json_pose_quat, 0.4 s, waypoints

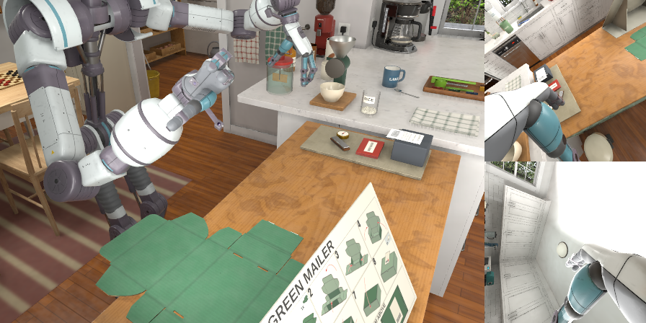R 748 -417 468, 25 -97 2, 65 18 74, 119, tips 21 -14 152, 30 130 154, 6 130 154. L 633 298 291, -34 1 -94, -94 0 34, 119, tips 22 14 152, 30 -130 154, 6 -130 154. Base. Camera 1133 -930 725, -42 74 -52, 88 48 -2
{"right": {"position": [0.748, -0.417, 0.468], "rotation": [0.694, 0.615, 0.332, -0.172], "gripper": 0.119, "thumb": [0.021, -0.014, 0.152], "index": [0.030, 0.130, 0.154], "middle": [0.006, 0.130, 0.154]}, "left": {"position": [0.633, 0.298, 0.291], "rotation": [0.121, 0.695, -0.697, -0.126], "gripper": 0.119, "thumb": [0.022, 0.014, 0.152], "index": [0.030, -0.130, 0.154], "middle": [0.006, -0.130, 0.154]}, "base": [0.000, 0.000, 0.000]}

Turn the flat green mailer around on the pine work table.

{"right": {"position": [0.766, -0.398, 0.290], "rotation": [0.487, 0.706, 0.466, -0.219], "middle": [0.006, 0.130, 0.155]}}
